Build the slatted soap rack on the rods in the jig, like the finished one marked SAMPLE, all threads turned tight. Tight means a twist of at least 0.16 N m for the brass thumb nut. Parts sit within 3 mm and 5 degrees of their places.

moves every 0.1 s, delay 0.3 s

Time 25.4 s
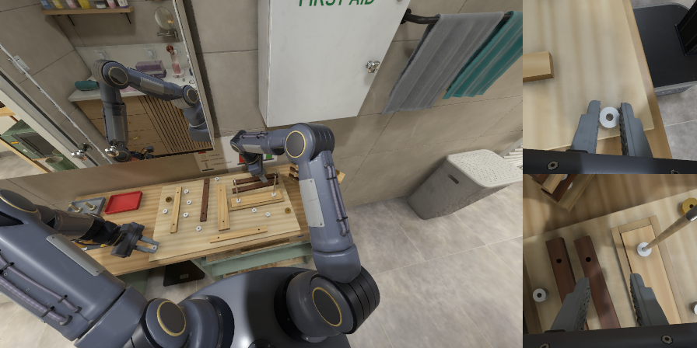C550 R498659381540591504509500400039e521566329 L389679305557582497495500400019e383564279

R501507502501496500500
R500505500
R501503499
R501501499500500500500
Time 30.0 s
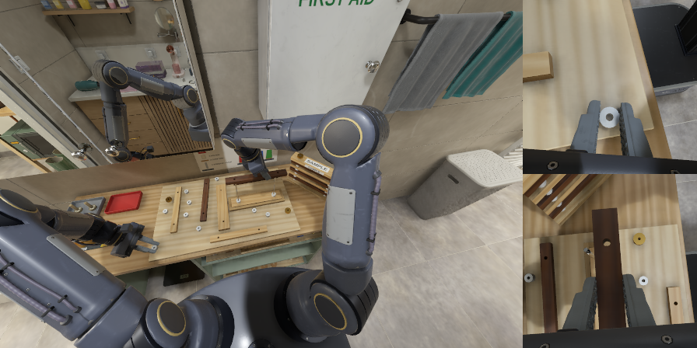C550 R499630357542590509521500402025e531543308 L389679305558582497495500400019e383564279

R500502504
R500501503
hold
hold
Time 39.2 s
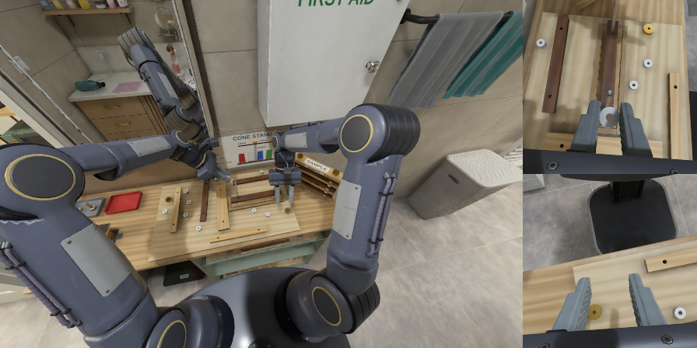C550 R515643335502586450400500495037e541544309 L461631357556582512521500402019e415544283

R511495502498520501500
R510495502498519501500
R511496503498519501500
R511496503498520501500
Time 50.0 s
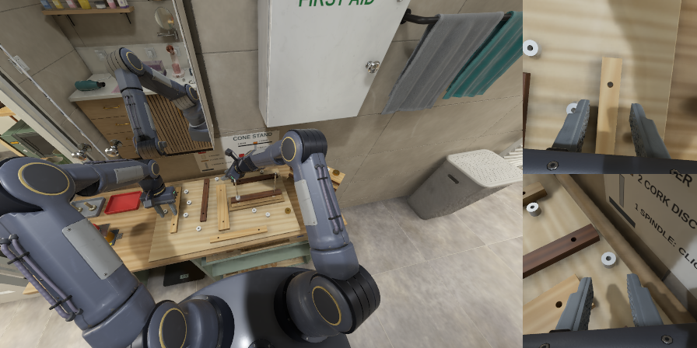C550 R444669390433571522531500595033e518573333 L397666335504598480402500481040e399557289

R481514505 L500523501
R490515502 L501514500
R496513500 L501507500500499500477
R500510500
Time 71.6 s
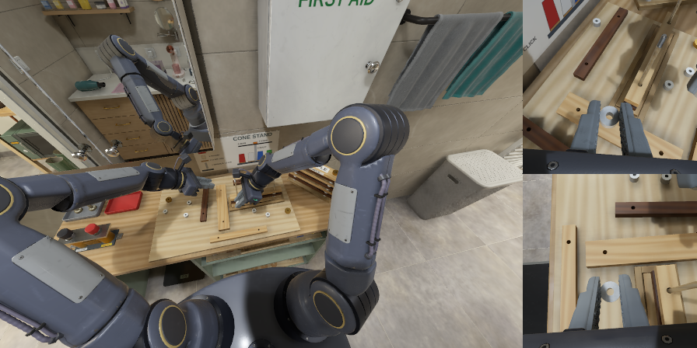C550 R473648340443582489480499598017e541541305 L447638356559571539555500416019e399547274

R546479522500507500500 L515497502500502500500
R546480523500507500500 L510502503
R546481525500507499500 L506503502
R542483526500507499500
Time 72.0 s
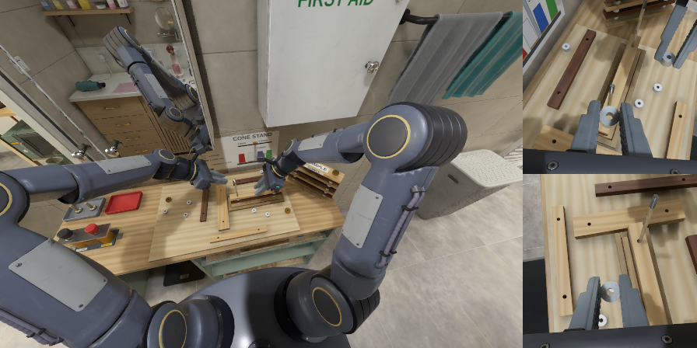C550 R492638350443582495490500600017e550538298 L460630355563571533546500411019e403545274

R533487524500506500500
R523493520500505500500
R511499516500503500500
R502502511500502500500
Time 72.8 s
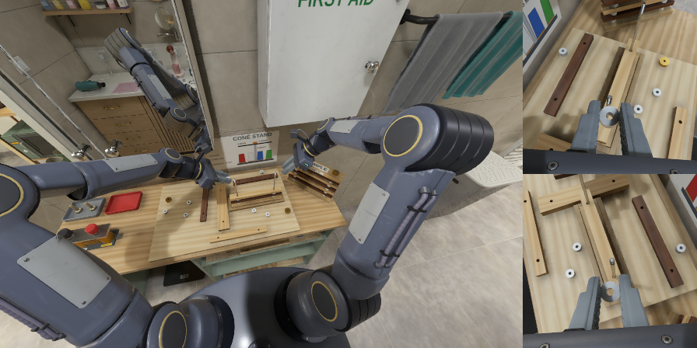C550 R514631366443582502505500600017e554540300 L462631356563571532546500411019e404545276

R499500499
hold
hold
hold
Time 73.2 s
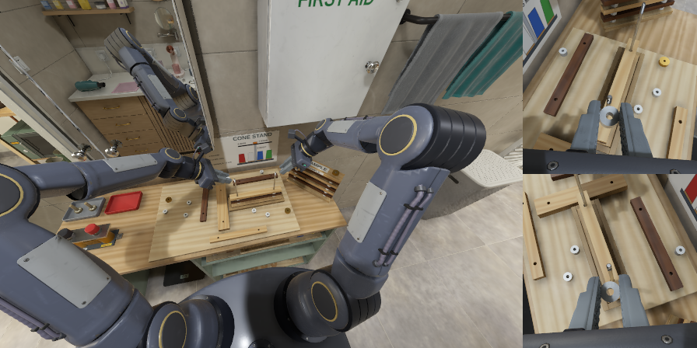C550 R513631367443582503505500600017e553540300 L462631356563571532546500411019e404545276

hold
hold
R499499498
hold
L499500499
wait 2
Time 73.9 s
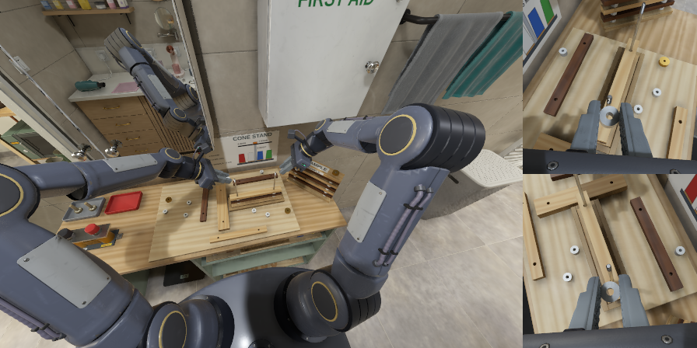C550 R513632367443582503505500600017e553540300 L462631356563571532546500411019e404545276

R495499500 L505499501
R490499500 L509498503
R486499500 L512499505
R485499499 L513500506
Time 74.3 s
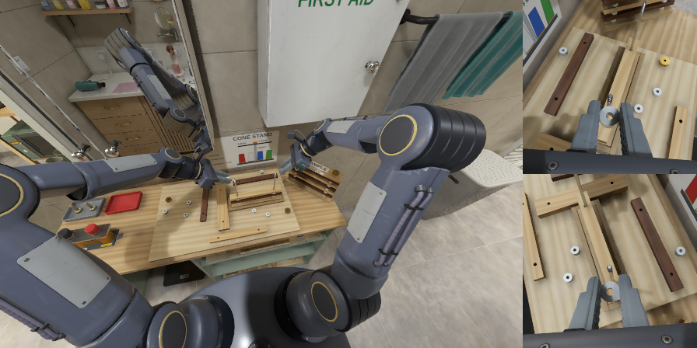C550 R513632367443582503505500600017e553540300 L461631356563571532546500411019e404545276

R487500499 L511500505
R492501500 L506500502
R496502499 L503501500
R499502499 L501503499
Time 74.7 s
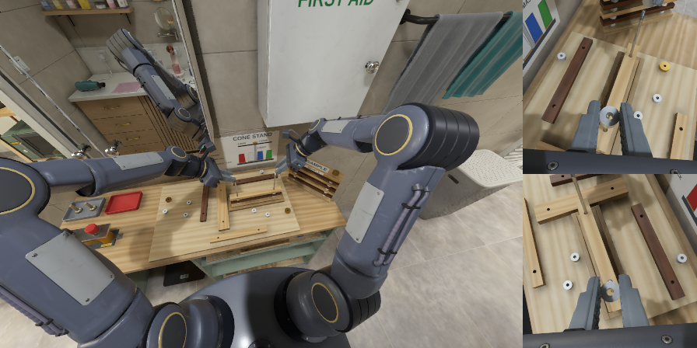C550 R507632367443582503505500600017e551540301 L467631358563571532546500411019e406546279

R500504499 L500505499
R500505499 L499505499
R500504499 L500503499
hold
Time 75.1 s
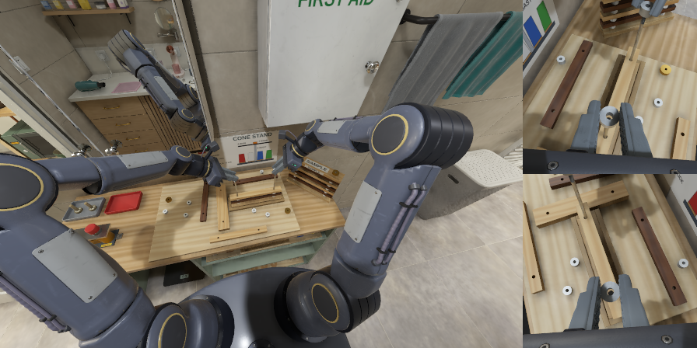C550 R505633367443582503505500600017e551540302 L468632359563571532546500411019e406546280

hold
hold
R501504499 L499504499
R501511498e495503506 L499511499
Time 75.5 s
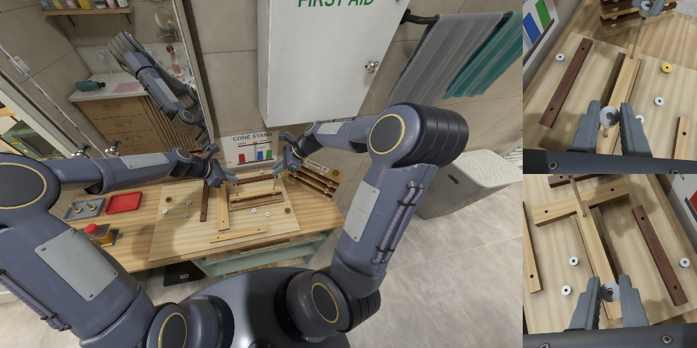C550 R505634367443582503505500600017e551541302 L468634359563571532546500411019e406547281

R500523499 L500524499
R499533499 L500534499
R500540499 L500539500
R500541499 L500540499
R500538499 L500538498
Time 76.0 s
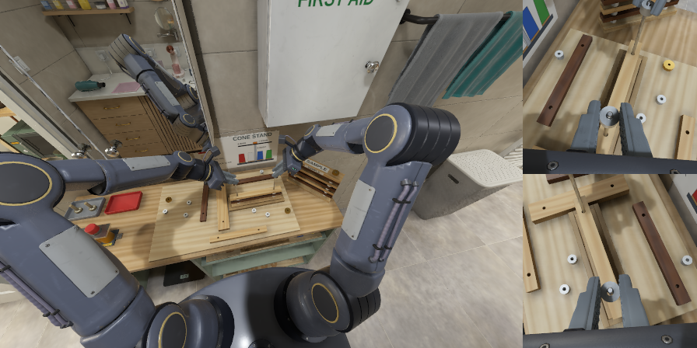C550 R505639367443582503505500600018e549542305 L467639359563571532546500411019e405549284

R500533499 L500534498
R501522499 L500522499
R500512499500501500514 L500512499500500500513
R500504499
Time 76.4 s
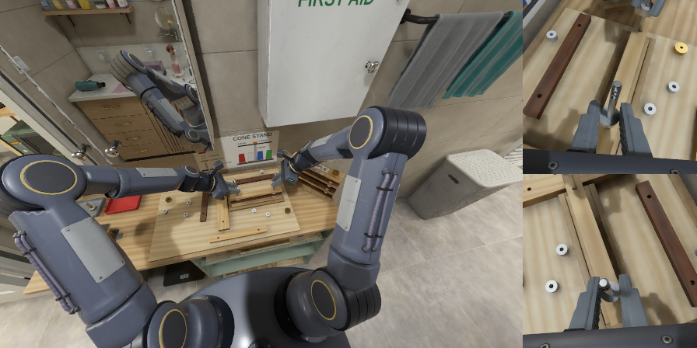C550 R505657367442582502505500600017e549550316 L468657359563571532546500411019e399562294

hold
hold
L500500499
hold
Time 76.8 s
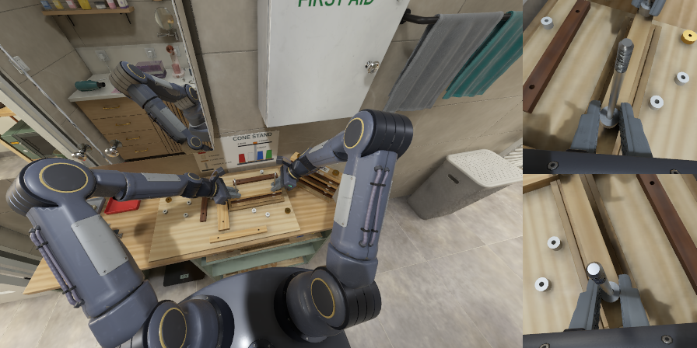C550 R505662367442582503506500600021e549552318 L468662359563571532546500411024e398564296

hold
hold
R501499499 L499499499
R503498498 L497497498
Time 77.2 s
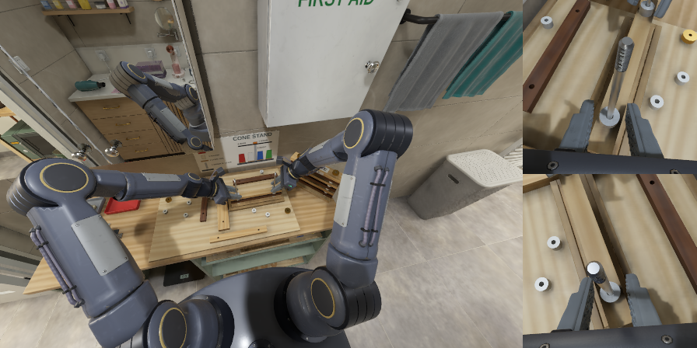C550 R505662367442582503506500600031e549552318 L468662359563571532546500411032e398565296

R507495498500500500508 L492494495500500500503
R514490496 L481490490
R520485493500500499500 L470489486
R519482485501499498500 L459492484500500502500e483491475
R513480477500499497500 L452498483499500503500
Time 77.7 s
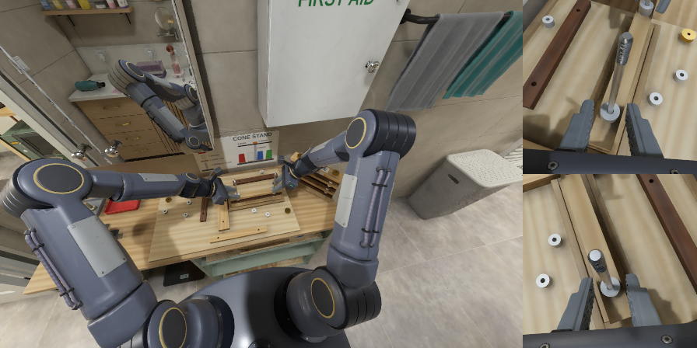C550 R507661367443582503506500600031e550551317 L465661358563571532546500411032e397564294

R500480471500499496500 L448503483498500504500
R486480471500498495500 L449507483498501504500
R472480477500497495500 L448508484498501504500
R461480487499497494500 L448508484497500504500
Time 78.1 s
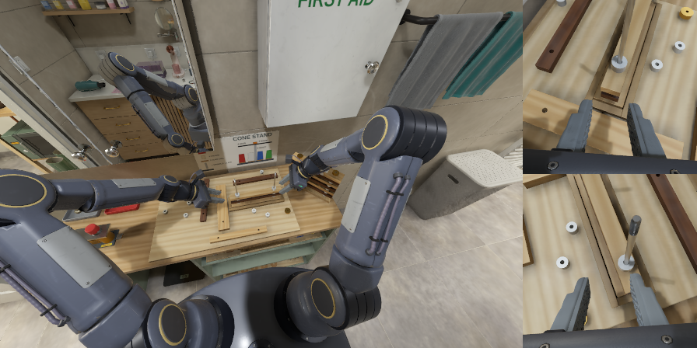C550 R514654360445583503505500600039e553546310 L448659352561573532546500411035e391560284

R455483500499496494500 L448508484497500505500
R453488511500496495500 L449508484498500505500
R455498519500496496500 L448508484498500504500
R460509524500496497500 L450507484498500504500
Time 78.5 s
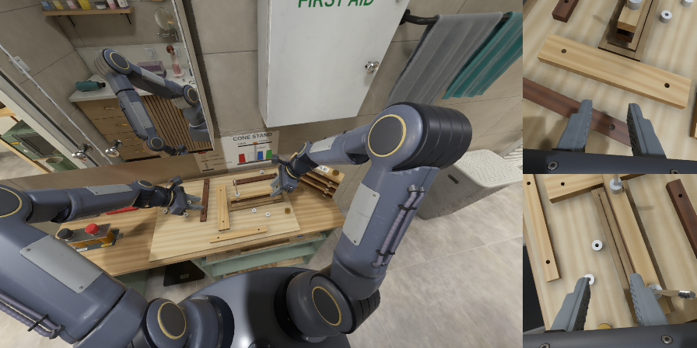C550 R499645353453588500500500600039e546539300 L424662344556578528545500411035e386558276

R467521528500496499500 L458508487
R474531530501496501500 L468508490499500502500
R481537532501496502500 L483508495e492509499
R487539533500495502500 L496507499
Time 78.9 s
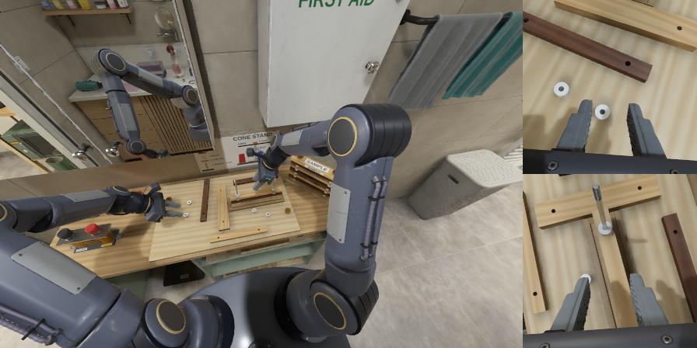C550 R484647361457590497495501600039e535542306 L405665339552581527545500411035e384559272

R493537534500494501500 L503505501
R498533533501493500500
R501523529501493499500
R502513522501495499500
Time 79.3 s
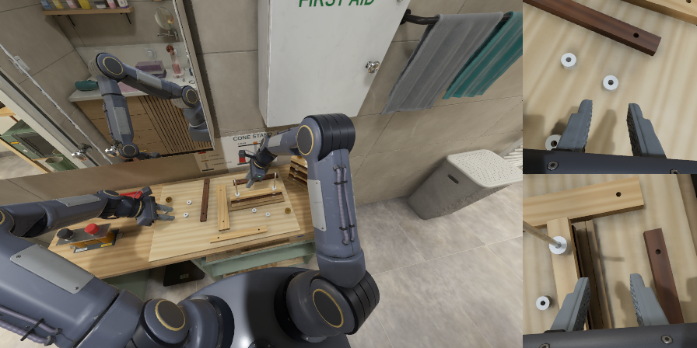C550 R476662374456590494488501599039e526555321 L399669337551582526545500411035e381561271

R501507516501497499500 L501499499
R501506510
R501504505501499500500
R501502502
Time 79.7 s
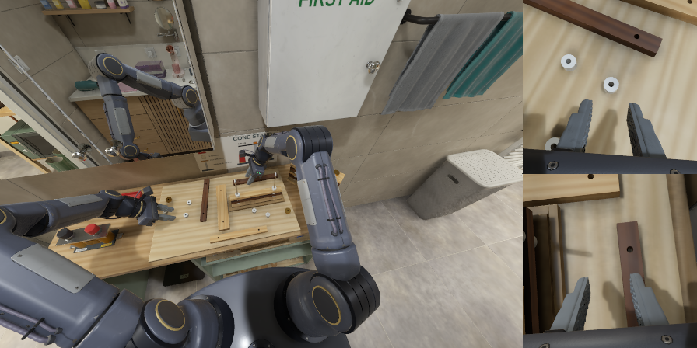C550 R476671386458590491479500598039e522571332 L399669337551582526545500411035e381562272

R500500500500500500500
hold
hold
hold
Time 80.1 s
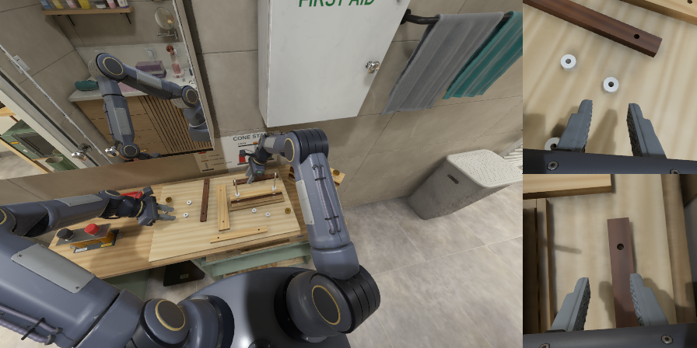C550 R476672388459591491478500598039e522573333 L399669337551582526545500411035e381562272

hold
hold
R502499500 L502499500
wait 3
R500501502 L507502502
R499502505 L514505505
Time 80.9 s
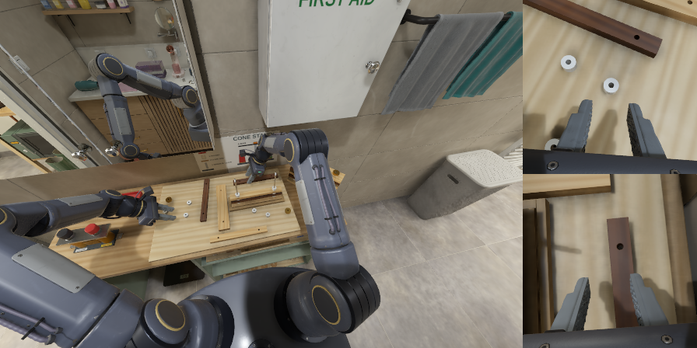C550 R476672388459591491478500598039e522573333 L400669337551582526545500411035e381562272

R499505507 L522510509
R499508507500499500500 L524515511
R499513504 L518518508
R500515502 L510518503
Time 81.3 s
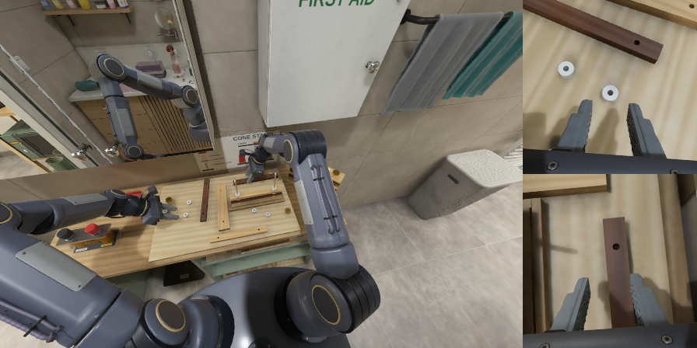C550 R475674390459591491478500598039e521575334 L404671340551582526545500411035e381563275

R500511500 L504513500
R501506499 L501507500
R501502499
hold
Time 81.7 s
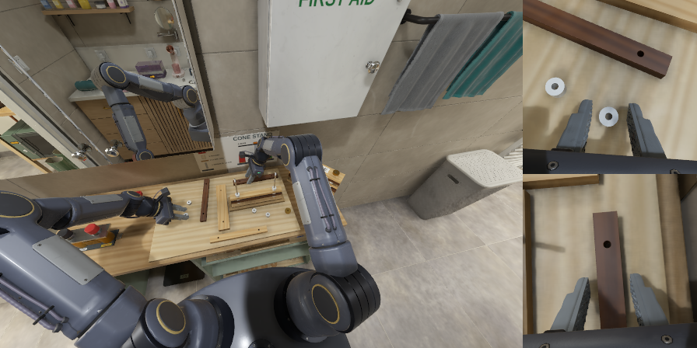C550 R475679391459591490477500597039e520579336 L409678342551582526545500411035e381567279

hold
R501499499501500500477 L501499499500500501476
hold
hold
L500500499
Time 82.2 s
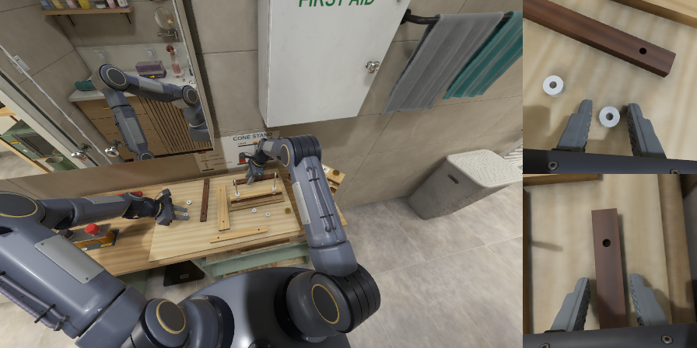C550 R475680391459591490478500597039e520580337 L409679342551582526545500411035e380568280

R500500499
hold
hold
hold
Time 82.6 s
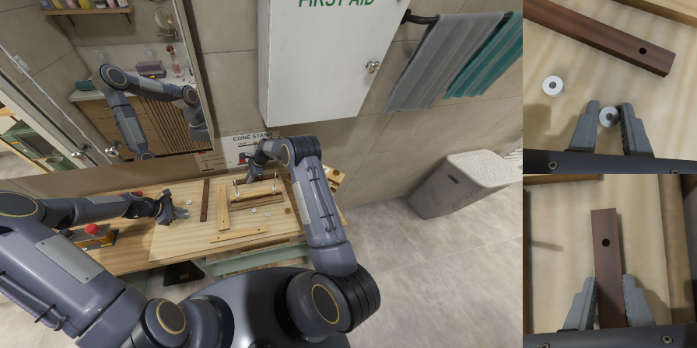C550 R475680391459591491478500597025e520580337 L409679342551582526545500411020e380568280

R501497499
R501494499
R500488498
R499483494500501500500
R498483484500502500500
R496484473500504500500
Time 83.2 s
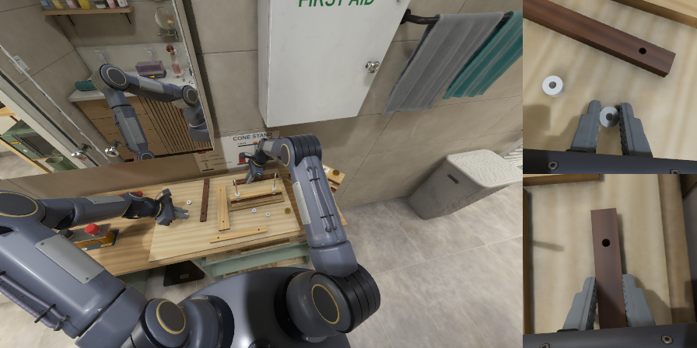C550 R475679391459591491478500597025e520579336 L409679342551582526545500411019e380568280

R491479464499505500500
R486470461499505500500
R483461466500505500500
R481455475500504500500
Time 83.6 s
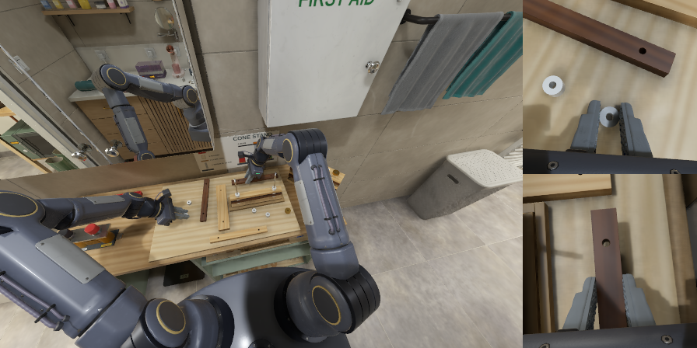C550 R474673385459591492481499598025e521571332 L409679342551582526545500411019e380568280

R480450486
R482448494
R490447495500499500500
R500449491500498500500
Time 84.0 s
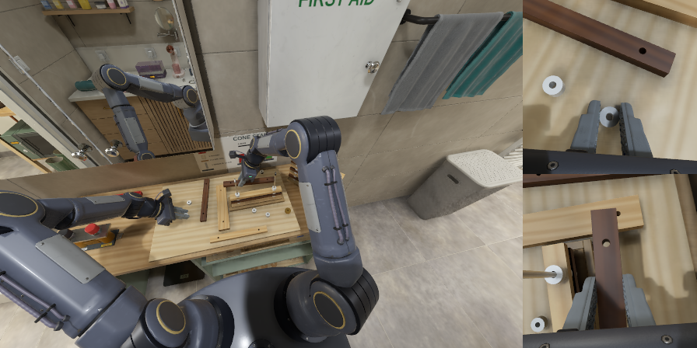C550 R466656371458591495488500599025e519553317 L409679342551582526545500411019e380568280

R512458483500497500500
R521470475500496500500
R530485466500496500500
R533495464500496500500
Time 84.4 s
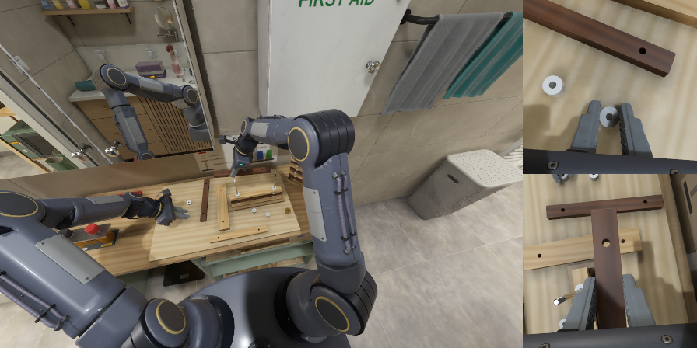C550 R463635368458591495486500599025e522545308 L409679342551582526545500411019e380568280

R527501470499497500500
R519503481499497500500
R510504492
R505504499
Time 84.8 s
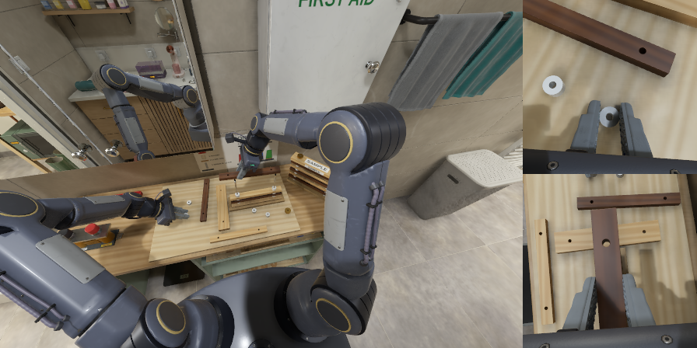C550 R473629357458591493482499598025e531539300 L409679342551582526545500411019e380568280

R502504503
R501503504
R500501503
R500500501
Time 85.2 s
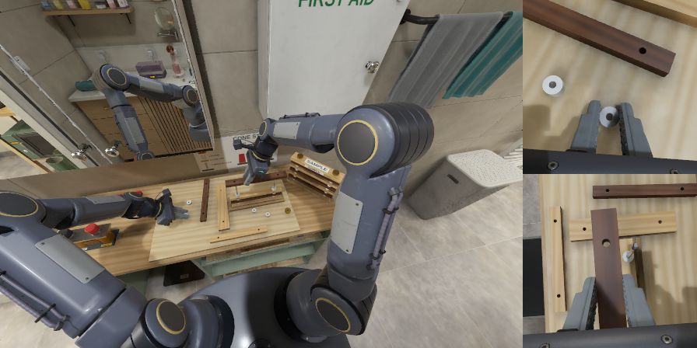C550 R478631353458591491479500598025e535538299 L409679342551582526545500411019e380568280

hold
hold
hold
R499499504
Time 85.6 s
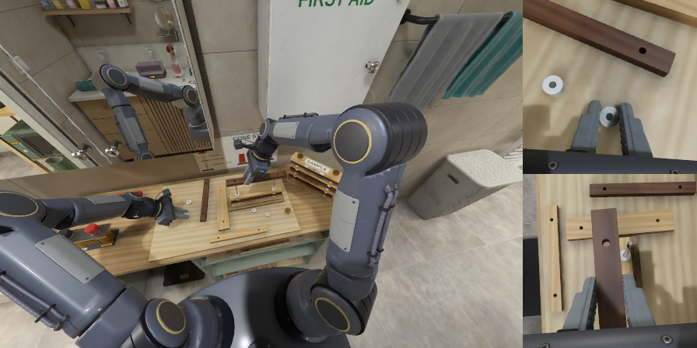C550 R478632354458591491479500598025e534538300 L409679342551582526545500411019e380568280

R498499508
R498500512
R498500512
R499500510
R499500506
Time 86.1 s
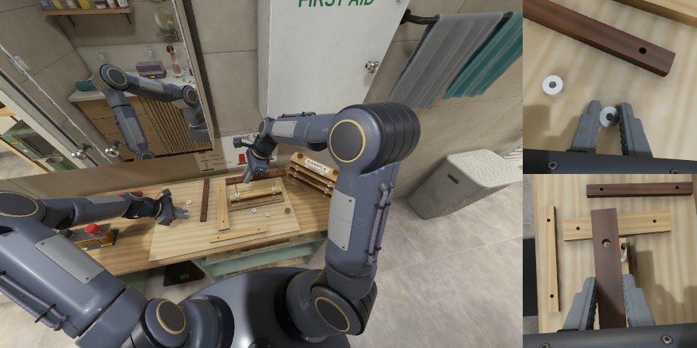C550 R477632357459591491479500598025e533539302 L409679342551582526545500411019e380568280

R500501502
R500502500
R501503499
R501504499
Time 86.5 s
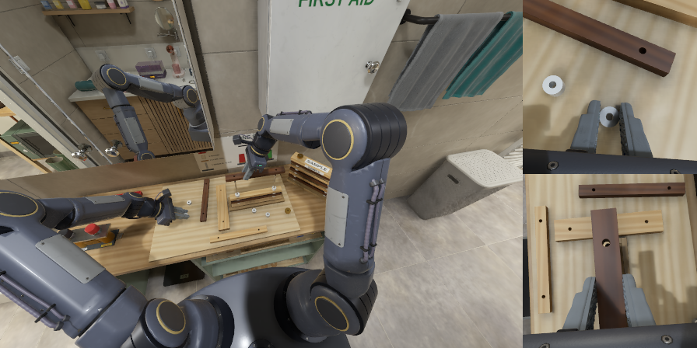C550 R476632360458591491479500598025e531541304 L409679342551582526545500411019e380568280

R501505499
R501505499
hold
hold
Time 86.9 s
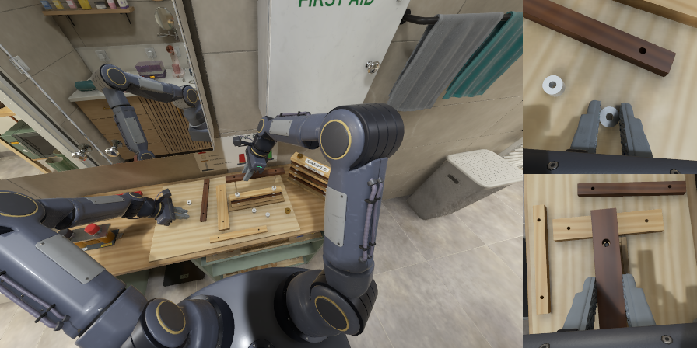C550 R476634360458591491479500598025e531541304 L409679342551582526545500411019e380568280

hold
R500506499 L501496500
R500514499 L502490500
R500529499 L507479501
R501541500 L513469501
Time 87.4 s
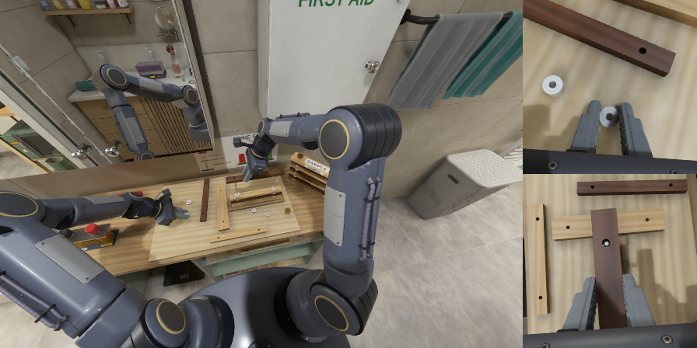C550 R476635360458591491479500598025e531542305 L409679342551582526545500411019e380568280

R501546499 L524463504
R501541499501500500500 L532462507
R501529499 L539461508
R501515499500500500513 L539463508
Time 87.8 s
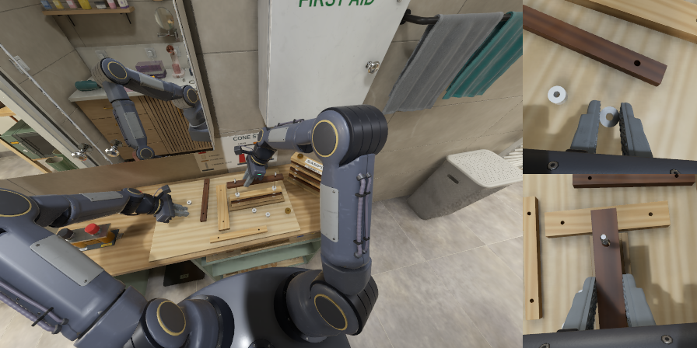C550 R476649360458590491479500598025e528547312 L412670343550582526546500411019e386560277

R501505499 L539464508
L539463508
R501500500 L540463508e518485494
L539464508
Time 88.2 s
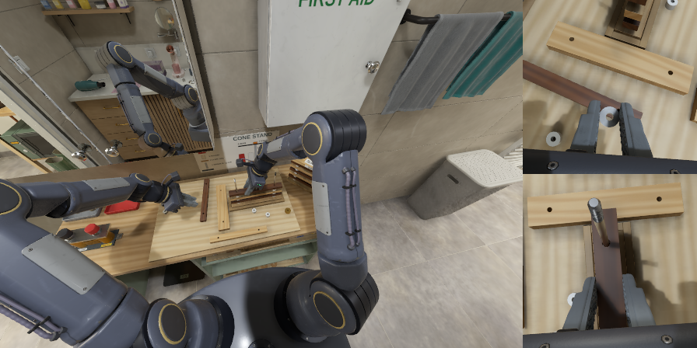C550 R476660360458590491479500598025e527551316 L428655346550582526545500411019e396550275

R500497499 L540464508
R500493499 L540466508
R501487498 L537474509
R502483496 L532483509
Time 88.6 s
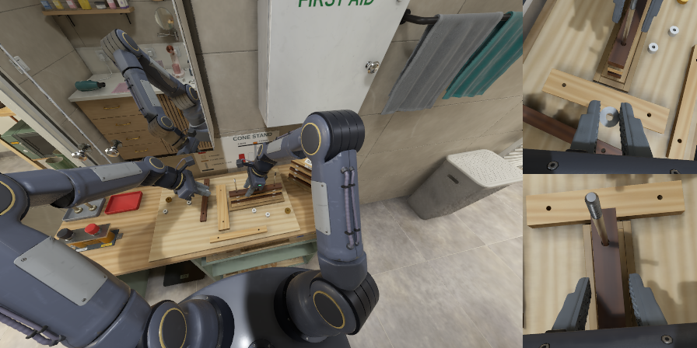C550 R476660360459591491479500598038e527551317 L444640350550582526546500411019e404544273

R505484487500502500500 L524493508
R510488478500505501500 L517499506
R516494469500507502500 L509502503
R522500465500508502496 L505502501
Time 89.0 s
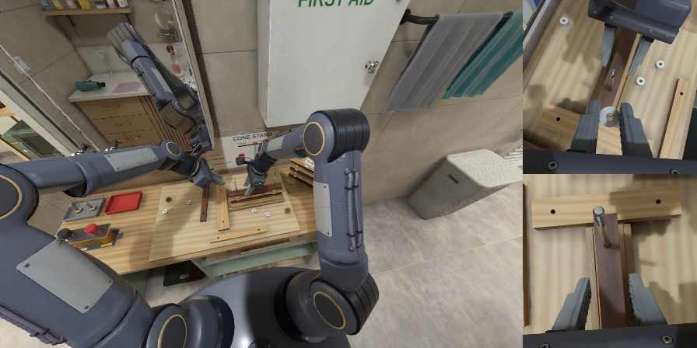C550 R476655359458591491479500598038e528547312 L458631354551582526545500411019e410542275

R530508469500508503500
R535514480500507505500
R540520488499507506500
R542522492499507506500
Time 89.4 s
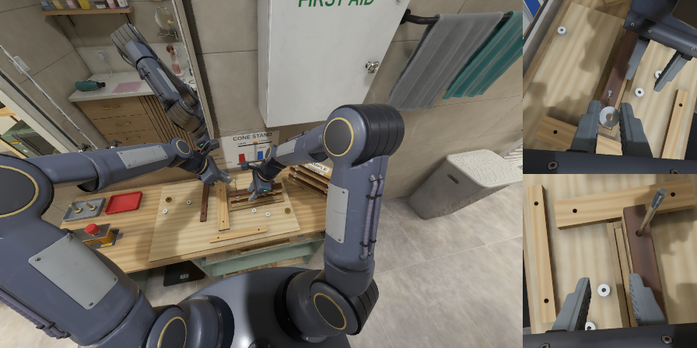C550 R482653348456590495488500599038e535542306 L462631356551582526545500411019e411542277

R542522494500506506500
R539522495500506506500
R528517497500505505500
R515512498500503503500
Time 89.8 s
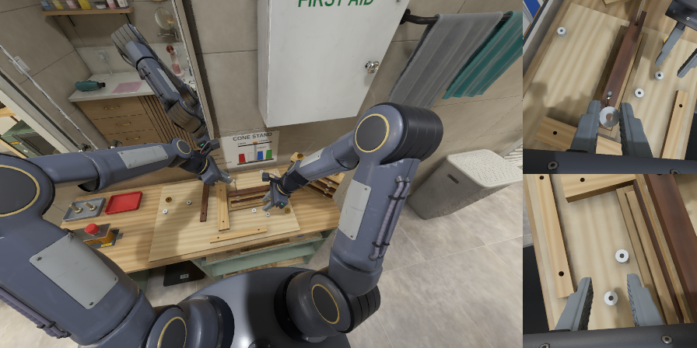C550 R500661342448585500500500600034e553544308 L462631356551582526545500411019e411542277

R505508499
R499505499
R497502500
R498501499
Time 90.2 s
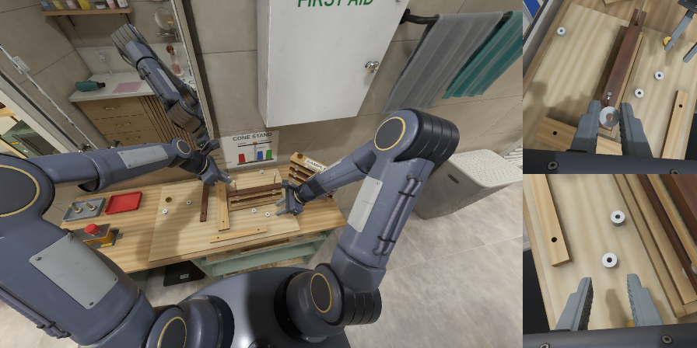C550 R510668341443582503505500600034e560549311 L462631356551582526545500411019e410542277

hold
hold
hold
hold
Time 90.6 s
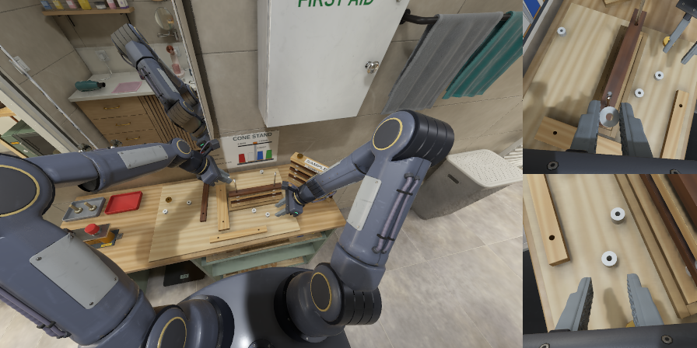C550 R509669341443582503506500600034e560550312 L462631356551582526545500411019e411542277

hold
R499499499 L499500499
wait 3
R493502500 L504499501
R486505500 L509499504
R477510501 L512499506
R474515501 L513500506
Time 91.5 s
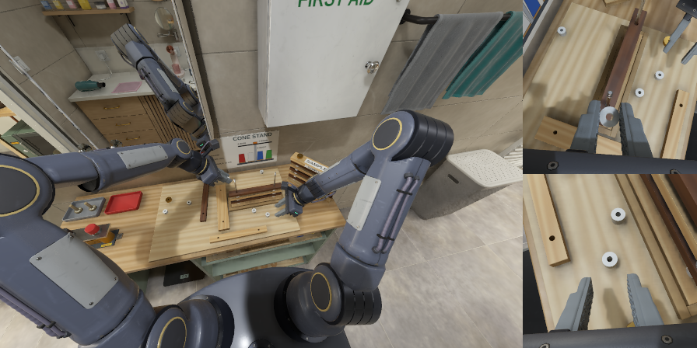C550 R509669341443582503505500600034e560550312 L461632356551582526545500411019e410543277

R479518500 L510500504
R489518500 L507500502
R497513500 L503501500
R500507499500500500477 L501503499
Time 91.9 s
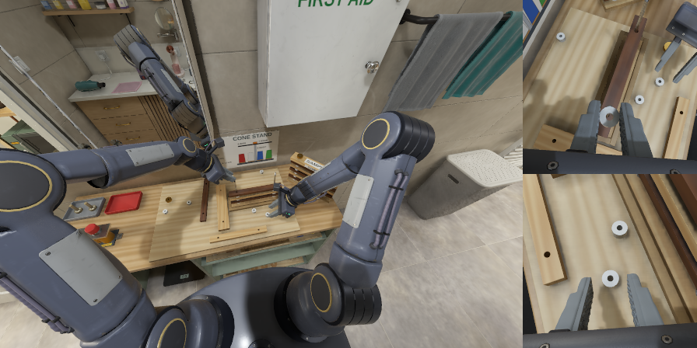C550 R500675342443582503505500600034e557556320 L466632358551582526545500411019e413543280

R500503499 L500504499
L500505499
hold
L500501499
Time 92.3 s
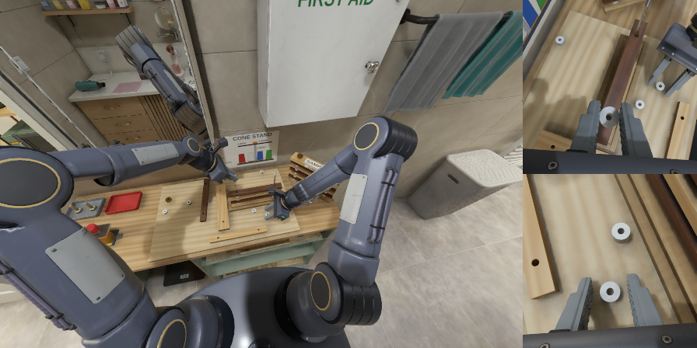C550 R498679342443582503505500600034e559560323 L467633359551582526545500411019e413544281

hold
R500499499501500500492
hold
hold
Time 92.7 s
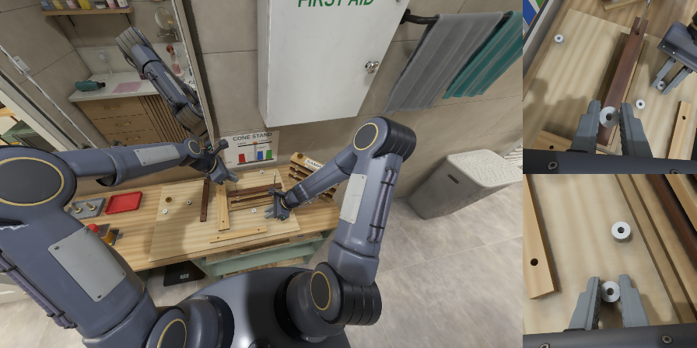C550 R498680342443582503505500600018e559560323 L468634359551582526545500411019e413544282

hold
R500495499 L499505499
R500489500 L499512499
R503477503 L500526499
R507467506 L500537499
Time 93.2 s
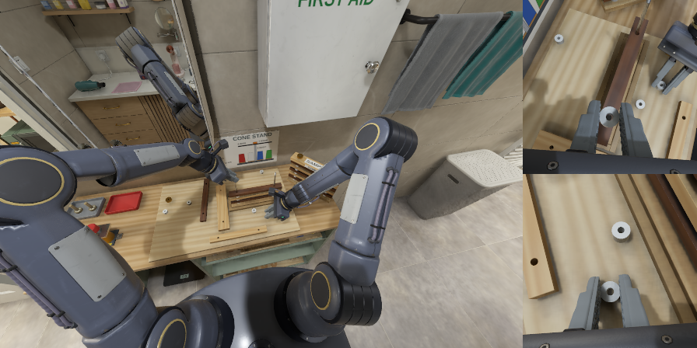C550 R498680342443582503505500600018e559560323 L468634359551582526545500411019e413544282

R512459513 L500541498
R517456519 L499537498
R520455523 L500526499
R521455524 L500515499500500500513
